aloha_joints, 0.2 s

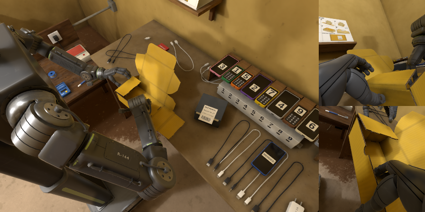R joints 30 43 -71 117 34 -58 22, 352 -73 872, -13 -8 -99, 64 75 -14, 81, tips 13 -8 103, 17 89 104, 3 91 105, -11 91 102, -23 88 86. L joints 18 57 -75 103 51 35 13, 386 105 930, 33 -77 -54, -64 24 -73, 54, tips 12 -6 104, 17 -72 105, 3 -73 105, -10 -73 102, -23 -74 92. Torso joints 849. Base. Camera 167 -533 1668, 29 46 -84, 77 -64 -9
[0.318, 0.997, -1.306, 1.797, 0.895, 0.604, 0.231, 0.67, 0.012, -0.006, 0.104, 0.017, -0.072, 0.105, 0.003, -0.073, 0.105, -0.010, -0.073, 0.102, -0.023, -0.074, 0.092, 0.516, 0.759, -1.243, 2.041, 0.586, -1.007, 0.383, 1.00, 0.013, -0.008, 0.103, 0.017, 0.089, 0.104, 0.003, 0.091, 0.105, -0.011, 0.091, 0.102, -0.023, 0.088, 0.086, 0.849, 0.000, 0.000, 0.000]

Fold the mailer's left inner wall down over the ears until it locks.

[0.163, 0.967, -1.162, 1.849, 1.162, 0.576, 0.067, 0.66, 0.012, -0.007, 0.104, 0.017, -0.073, 0.105, 0.003, -0.073, 0.105, -0.010, -0.073, 0.102, -0.023, -0.075, 0.092, 0.532, 0.730, -1.265, 1.979, 0.643, -1.051, 0.359, 0.87, 0.012, -0.008, 0.103, 0.018, 0.089, 0.105, 0.005, 0.075, 0.109, -0.011, 0.090, 0.102, -0.023, 0.088, 0.086, 0.848, 0.000, 0.000, 0.000]
